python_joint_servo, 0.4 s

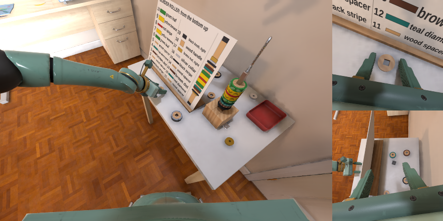R joints 103 41 -45 77 -130 108 -46, 688 -249 1068, 48 46 -75, 70 -72 0, 63. L joints 106 21 -123 89 50 -22 -118, 638 6 716, 46 -54 -71, -76 -65 0, 49. Torso joints 168. Base. Camera 217 -3 1184, 53 -2 -85, -5 -100 0
right.servo_j([1.799, 0.713, -0.790, 1.339, -2.275, 1.888, -0.807])
right.gripper.move(0.063)
left.servo_j([1.847, 0.368, -2.140, 1.547, 0.880, -0.376, -2.065])
left.gripper.move(0.049)
torso.move(0.168)
base.move(0.000, 0.000, 0.000)

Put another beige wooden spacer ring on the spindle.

right.servo_j([1.799, 0.712, -0.790, 1.338, -2.275, 1.888, -0.808])
left.servo_j([1.845, 0.367, -2.139, 1.544, 0.878, -0.376, -2.065])
left.gripper.move(0.009)
